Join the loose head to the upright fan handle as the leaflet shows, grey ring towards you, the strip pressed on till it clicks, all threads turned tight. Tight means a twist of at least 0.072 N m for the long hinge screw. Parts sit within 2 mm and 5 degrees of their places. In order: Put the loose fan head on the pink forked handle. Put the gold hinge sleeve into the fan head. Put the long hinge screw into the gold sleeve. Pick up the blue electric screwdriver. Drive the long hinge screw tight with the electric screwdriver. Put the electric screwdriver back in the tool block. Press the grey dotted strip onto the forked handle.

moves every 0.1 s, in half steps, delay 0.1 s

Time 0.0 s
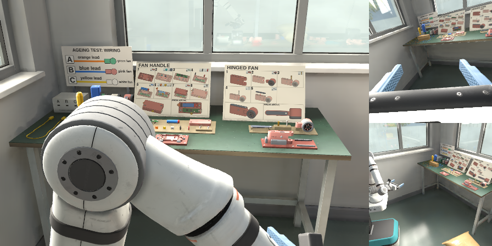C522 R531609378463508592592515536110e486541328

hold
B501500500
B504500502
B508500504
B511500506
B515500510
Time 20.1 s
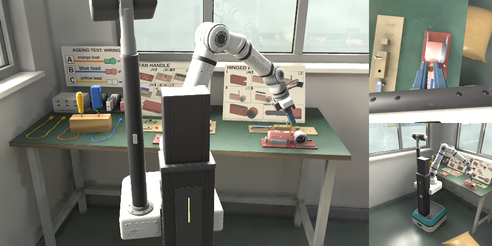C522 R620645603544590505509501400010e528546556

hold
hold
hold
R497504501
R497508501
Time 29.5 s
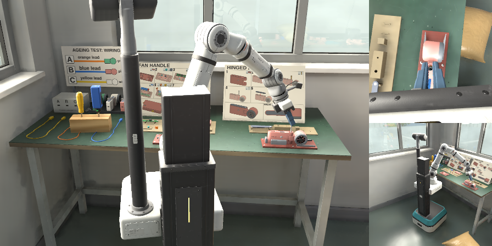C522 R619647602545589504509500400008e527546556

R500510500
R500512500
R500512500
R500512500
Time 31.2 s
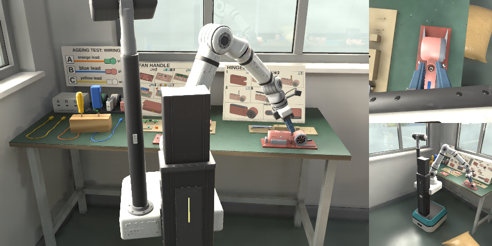C522 R619654602545589504509500400020e531547558

R497452501
R486418504
R469406508
R424422521500500504500
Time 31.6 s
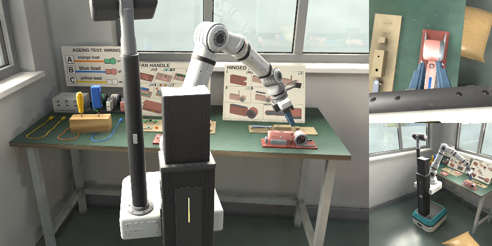C522 R618646602545589504509500400020e526545555

R379452531499502506500
R355474539500502509500
R350480541500502509500
R350484541499500511500
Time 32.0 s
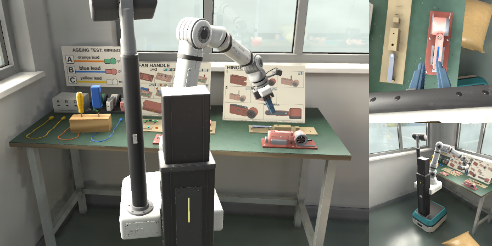C522 R594633609542591503508500400020e512541549

R348484540499500511500
R346484539499502511500
R347482537499502511500
R348482540501502512500
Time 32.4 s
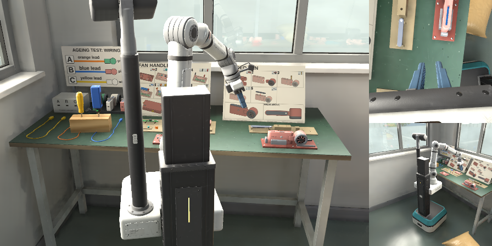C522 R564630616537593502507499400020e501539542

R349482538501500512500
R347480537499500511500
R347480537499502511540
R345478536500502509540
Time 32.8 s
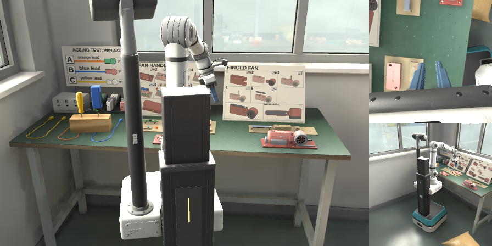C522 R534626624531595502507500400020e498539538

R346478534501502512540
R347476532501500512540
R347476532499500511540
R345476532499502511532
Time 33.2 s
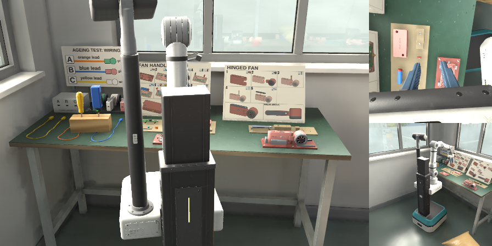C522 R504621631525597502506500400042e497539540

R345476532499502511500
R346474530499502511500
R346474527499500511500
R346474527499502511500
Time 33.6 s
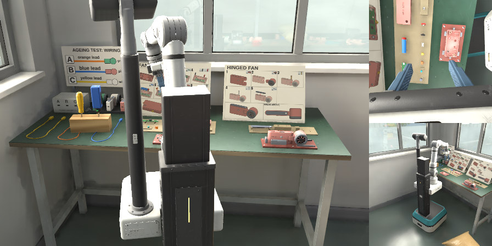C522 R473615637520598501505500400069e493540549

R346472527499502511500
R346474530500502509500
R345476529502500510500
R347482528501502512500
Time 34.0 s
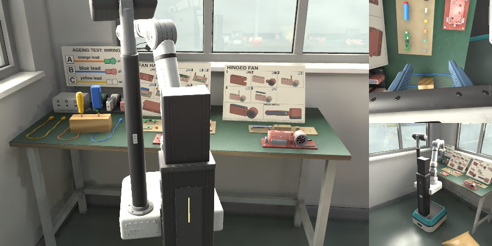C522 R443609642514599500504500400069e483543561

R352488528500502513500
R358498529498502512500
R367506529498502512500
R385510525499502511500
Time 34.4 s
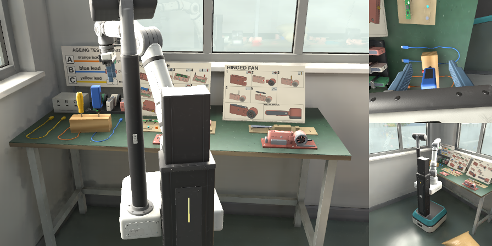C522 R417607647507600500503500400069e468551573

R407512521502502510500
R433510515501500507500
R457506509501500507500
R479504505
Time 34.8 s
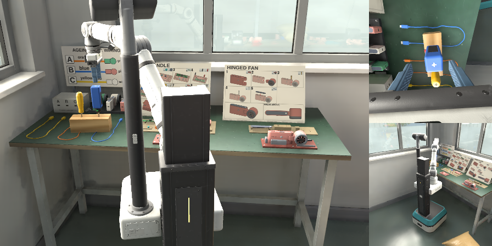C522 R397608652501600499503499400069e457560582

hold
R499500502500500500500
hold
hold
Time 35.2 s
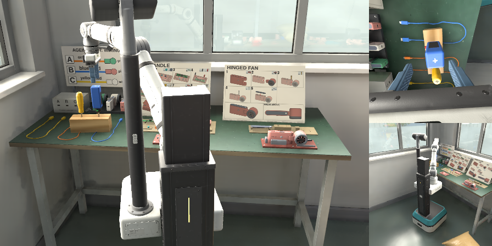C522 R395609652500600500502500400069e456561583

hold
R501514489500500500490
R502530483498500499500
R502542483
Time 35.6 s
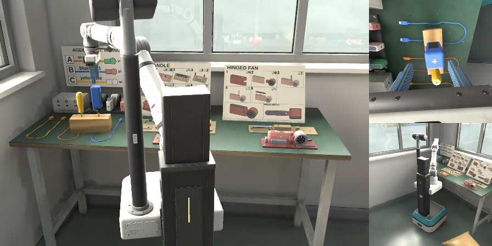C522 R395611651500600500502500400062e456561583

R501548494
R499552497
R499550497
R501542498
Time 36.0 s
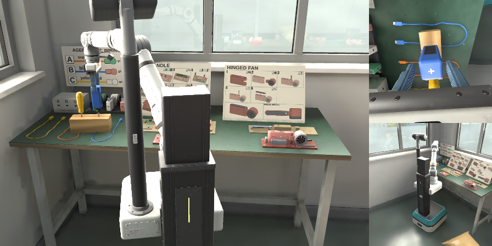C522 R395620650500600499502499400059e457560581

R500530500
R500516500
hold
hold
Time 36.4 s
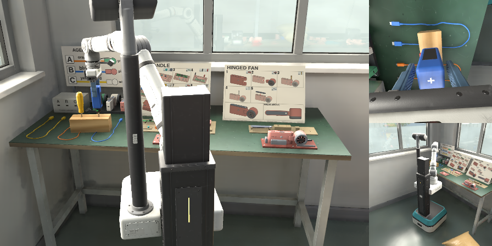C522 R395626650500600499502499400059e456560581

R500498500500500500470
hold
hold
hold
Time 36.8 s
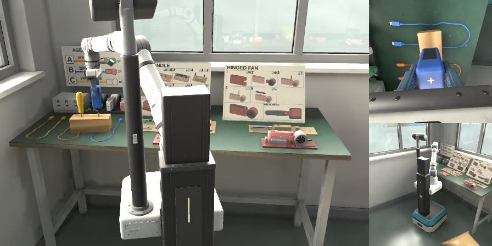C522 R395626650500600499502499400047e456560581

hold
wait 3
R500476500
R501450498
R503410499502500501500
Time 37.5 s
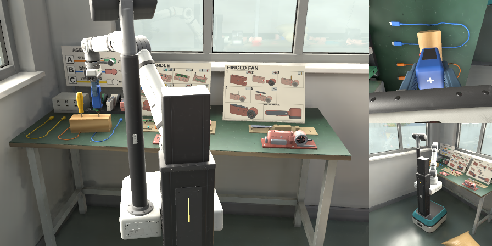C522 R395626650501600499502499400041e456560581

R511390497
R548400491
R594434484
R634466478502502501500
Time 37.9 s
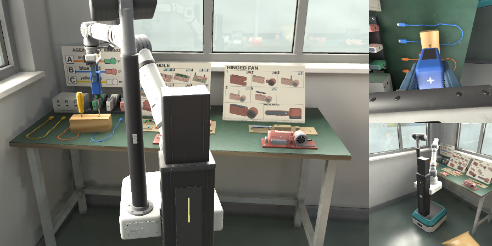C522 R399606649500600499502499400042e459558579

R649484475
R654496475500504500500
R656498474
R656498474
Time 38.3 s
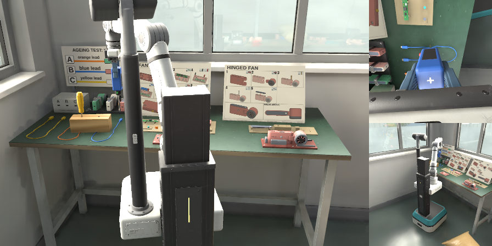C522 R427602644499600500501500400041e477546566

R656498474499502497500
R658498475499504497500
R658500475
R656498474
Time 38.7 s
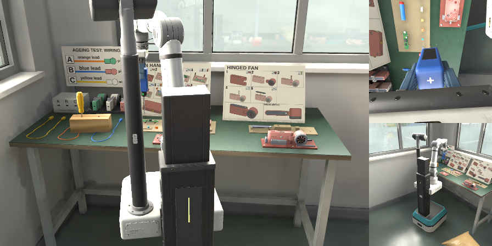C522 R458603639499600500499500400041e491541552

R656498474501502498500
R656498474501504498500
R658498470499504497500
R656498469
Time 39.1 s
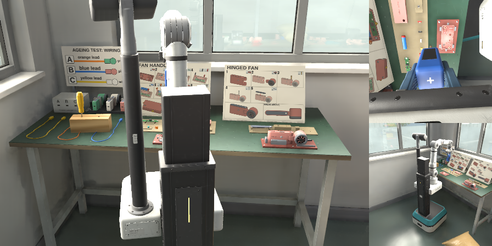C522 R489603633499600500497500400041e497539541

R656500469499502497500
R657500468
R657500468499504497500
R655498467
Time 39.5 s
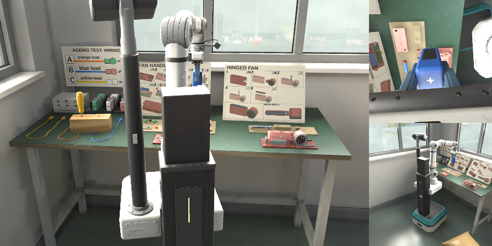C522 R520603626499600500496500400041e498539537

R656500465498504499500
R656500462
R656500462
R656500462499502497500
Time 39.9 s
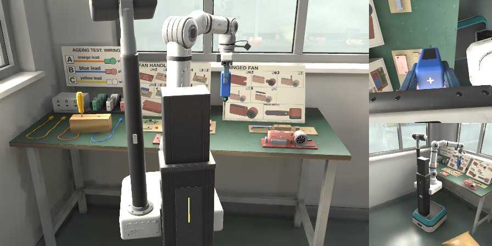C522 R551603619499600500493499400041e501539541

R657500460499504497500
R657500460
R655500460501502498500
R649500461501502498500
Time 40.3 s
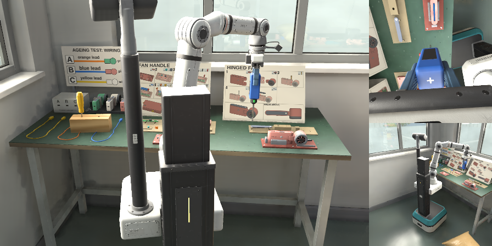C522 R581603611499600499491499400041e513541549

R640502465
R619510472498502499500
R594518480
R563520488
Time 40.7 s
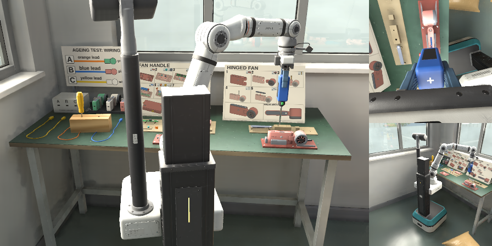C522 R608604603500600500490500400041e529546555

R540516494
R519510499
hold
hold
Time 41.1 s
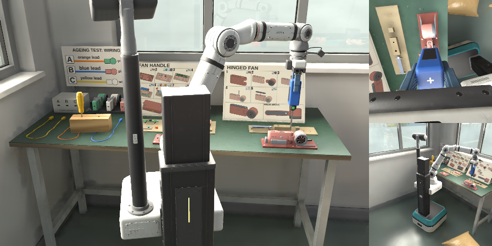C522 R618608601500600499490499401041e537550557

hold
hold
R500508500
R502518501
R502522501
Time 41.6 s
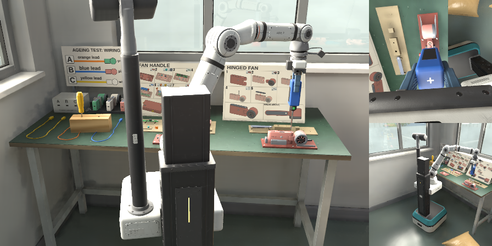C522 R618608602500600499490499401041e537550557

R502516501
R500512500
R498510499
R500508500500500500500
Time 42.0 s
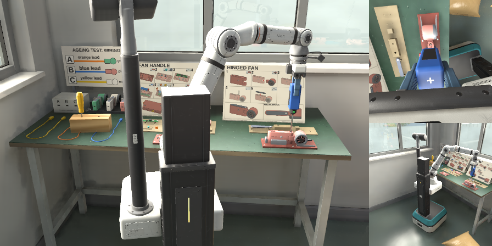C522 R618612602500600500490500401041e537550557

R500510500
hold
hold
hold
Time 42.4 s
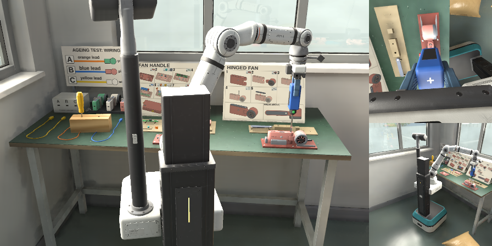C522 R618612602501600500490500401041e537550557

hold
hold
hold
hold
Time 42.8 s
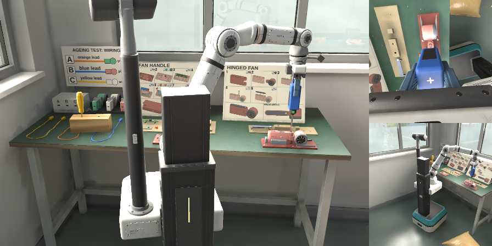C522 R618612602501600500490500401041e537550557

hold
hold
hold
R500510500
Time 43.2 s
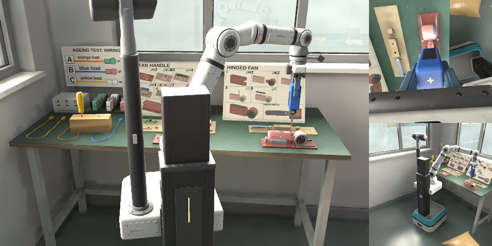C522 R618613602500600500490500401041e537550557

hold
hold
hold
hold
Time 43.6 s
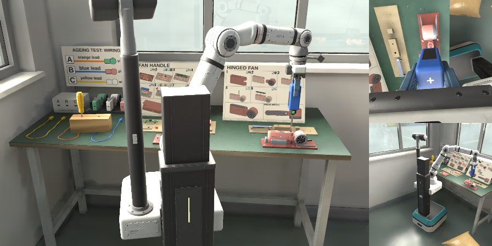C522 R618613602501600500490500401041e537550557

hold
hold
hold
hold
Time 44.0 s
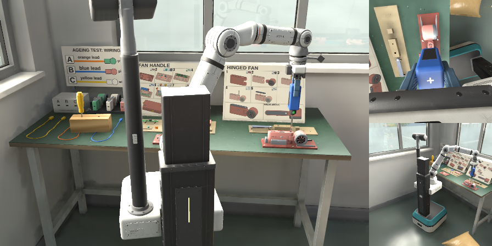C522 R618613602501600500490500401041e537550557

R500510500
hold
hold
hold
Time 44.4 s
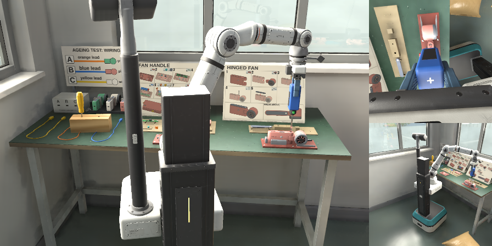C522 R618613602501600500490500401041e537550557

hold
hold
hold
hold
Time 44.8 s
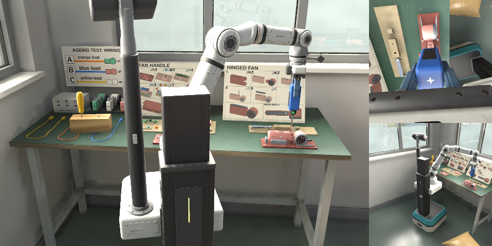C522 R618613602501600500490500401041e537550557

hold
hold
R500510500
hold
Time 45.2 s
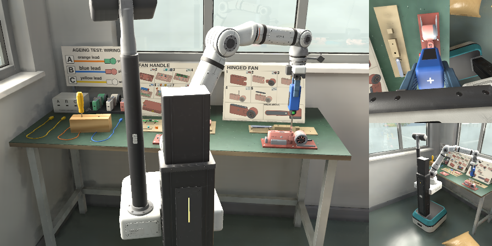C522 R618613602501600500490500401041e537550557

hold
hold
hold
hold
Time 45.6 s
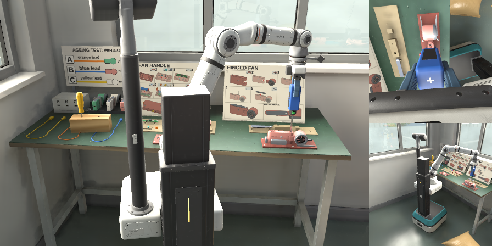C522 R618613602501600500490500401041e537550557

hold
hold
R502510501
hold
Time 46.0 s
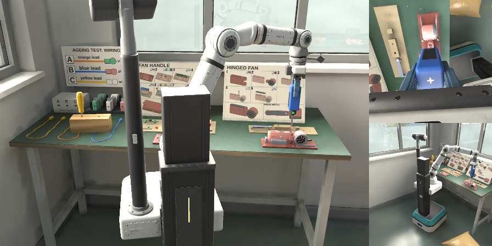C522 R618613602501600500490500401041e537550557

hold
hold
hold
hold
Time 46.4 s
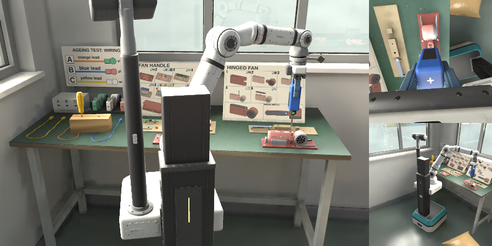C522 R618613602500600500491500400041e537550557

hold
R500510500500506500500
hold
hold
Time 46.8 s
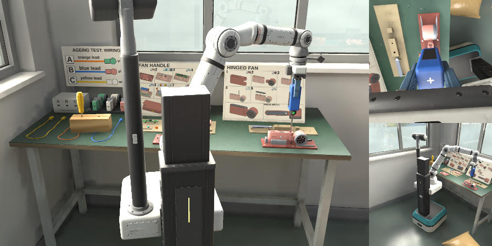C522 R618613602500600500492500400041e537550557

R500506500500500500500
R500502500500496500500
R500498500
R500494500500498500500
R500486500
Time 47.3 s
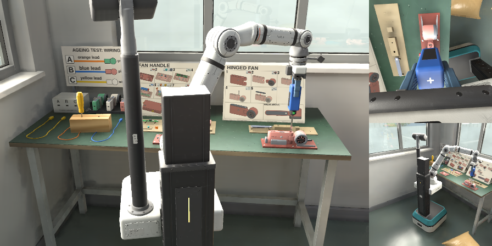C522 R618613602500600500494500400041e537550557

R498476499
R493462501500504500500
R481452506500506500500
R442456515500506500500
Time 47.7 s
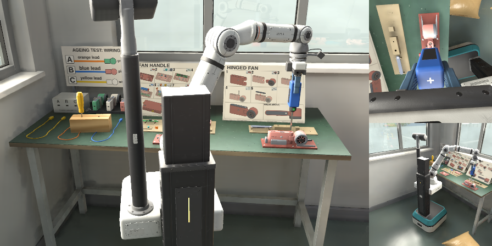C522 R618609602500600500493500400041e536550557

R400468526
R367482534500500500500
R353490538500498500500
R349496538
